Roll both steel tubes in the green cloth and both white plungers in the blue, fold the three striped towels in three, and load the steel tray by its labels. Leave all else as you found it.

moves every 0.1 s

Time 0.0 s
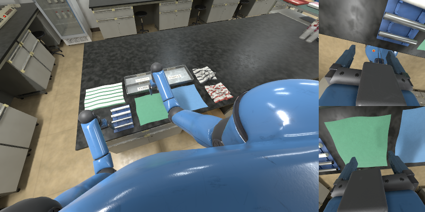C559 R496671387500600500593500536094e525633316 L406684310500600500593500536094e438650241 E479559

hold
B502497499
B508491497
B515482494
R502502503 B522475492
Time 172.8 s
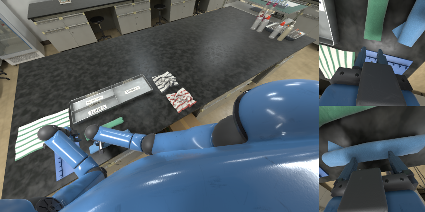C559 R413695294500600500589500545093e491632277 L361684299491599515549517414034e426648242 E479559

R502502496
hold
R501502499
hold
hold
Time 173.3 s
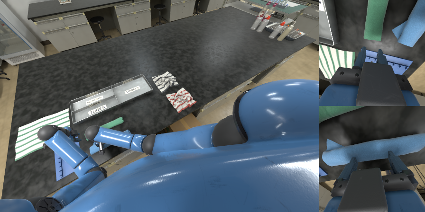C559 R414695293500600500589500545093e492633276 L361684299491599515549517414034e426648242 E479559

R501494500500500500497 L500498501500500500497
R501486501500500500490 L500497503500500500496
R501482502500500500491 L501496505
R503484504500499500483 L502496507
R508487511500498500500 L505496515499503500496
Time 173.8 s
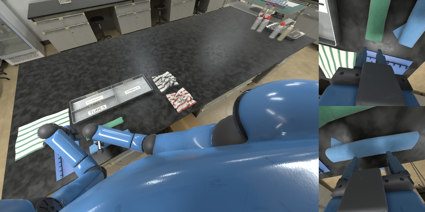C559 R415689294500600500589500546083e493633277 L362682301491599515549517414030e425648243 E479559

R515491518500496500484 L508496524498507500500
R522493526500493500500 L511497534496510499500
R527494533500491500487 L515497541495513499500
R529495536500490500500 L518497546495516499500
R529496537500490500493 L520497547495518499500
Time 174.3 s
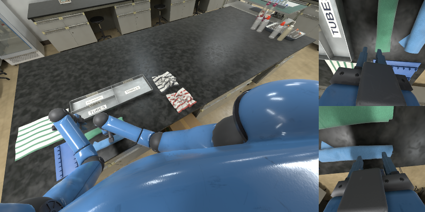C559 R427684309500600500582500557058e501638281 L369681320495600509530510405028e421643255 E479559

R526496534500490500500 L522497543496517500497
R523497529500490499495 L523498537497516500500
R517497524500492499500 L523499531498515500500
R513497519500493500495 L522499526499514500500
R510497518500493500500 L523500523499515499500
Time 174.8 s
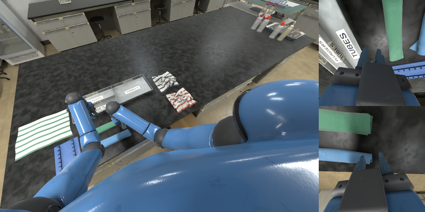C559 R438683324500600499571501570041e507640286 L381680339497600503500503400025e421637269 E479559

R510497518501493500495 L525500524499515499500
R509497517501492500500 L526500524499515500500
R509498516500493500496 L526499524499515500500
R508498516500493500500 L525499523499515499500
R507498515500493500497 L524499521499515499500
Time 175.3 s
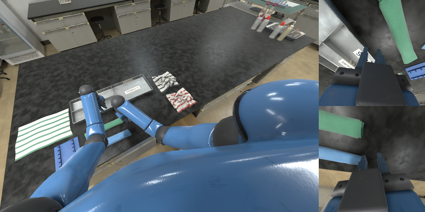C559 R443682333500600500560500580032e508639290 L395680352499600501471501404025e425632278 E479559

R506498513500494500500 L523500519499514500500
R505498512500495500500 L522500518499513500500
R504498510500495500500 L519499517500512499500
R503498508500495500497 L517499514500510499500
R502499506 L514500510500508500500
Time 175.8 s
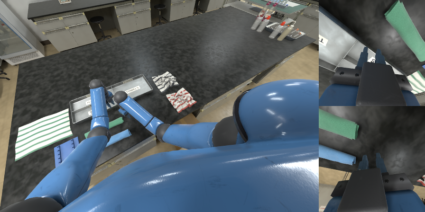C559 R445681339499600499552501586026e508638293 L406680362500600500449500414025e428627285 E479559

R501500504501498500500 L511500507500506500500
L505499504
R500499500500499500500 L501499502500501500500
L500500500
hold
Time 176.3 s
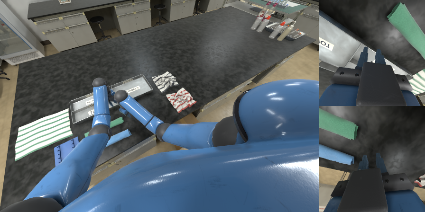C559 R446681341500600500550500587026e508638293 L409680364500600500444500417025e429626287 E479559

B500500499
B500496492
B500490479
R502500500 L502499500500500500500 B501482465
L504499501 B501475452
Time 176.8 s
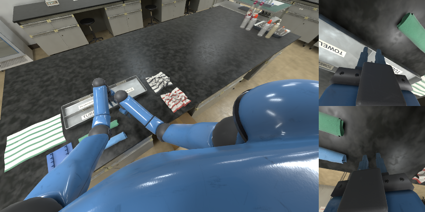C559 R446681341500600500550500587026e507638294 L410680364500600500444500417025e428626286 E479559

B500470441
B500467433
R501499499500500500500 B500465429
B500465429
R500499499 B499467432
